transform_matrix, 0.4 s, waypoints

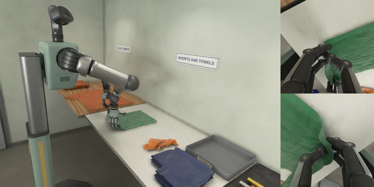R 413 -65 41, 4 2 -100, -75 -66 -5, 2, tips 0 -5 141, 23 5 144, 0 15 146, -23 4 144. L 456 166 105, 5 -2 -100, 90 -44 5, 0, tips 0 -3 140, 23 4 142, 0 -15 150, -23 3 143. Base. Camera -178 -1239 722, 55 78 -30, 83 -56 5
right matrix: 0.657 -0.752 0.043 0.413 -0.753 -0.657 0.024 -0.065 0.011 -0.048 -0.999 0.041; gripper: 0.002; thumb: 0.000 -0.005 0.141; index: 0.023 0.005 0.144; middle: 0.000 0.015 0.146; ring: -0.023 0.004 0.144
left matrix: 0.438 0.898 0.050 0.456 0.899 -0.438 -0.018 0.166 0.006 0.053 -0.999 0.105; gripper: 0.000; thumb: 0.000 -0.003 0.140; index: 0.023 0.004 0.142; middle: 0.000 -0.015 0.150; ring: -0.023 0.003 0.143
base: 0.000 0.000 0.000

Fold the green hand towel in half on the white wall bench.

right matrix: 0.570 -0.820 0.044 0.432 -0.822 -0.570 0.019 -0.066 0.010 -0.047 -0.999 0.067; gripper: 0.000; thumb: 0.000 0.006 0.136; index: 0.023 0.002 0.143; middle: 0.000 0.004 0.143; ring: -0.023 0.001 0.143
left matrix: 0.351 0.935 0.049 0.473 0.936 -0.351 -0.014 0.168 0.004 0.051 -0.999 0.119; thumb: 0.000 -0.011 0.136; middle: 0.000 0.004 0.142
